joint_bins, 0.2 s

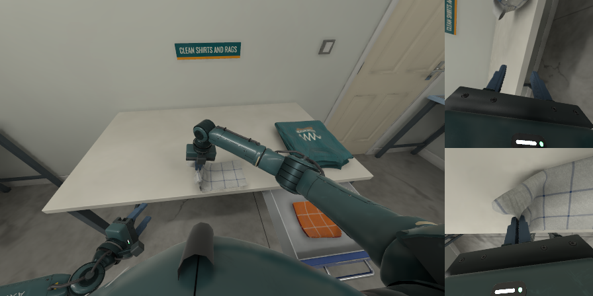R joints 59 3 -64 64 56 -83 50, 535 44 882, 8 21 -97, 5 -98 -21, 3. L joints 34 70 -100 120 -61 -51 39, 373 238 846, 89 -28 -36, -38 -1 -92, 51. Torso joints 447. Base. Head -7 43. Camera 112 -10 1380, 73 -9 -68, -12 -99 0

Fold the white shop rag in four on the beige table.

122 143 138 141 137 133 120 0 128 128 128 128 128 128 128 118 128 128 128 128 128 128
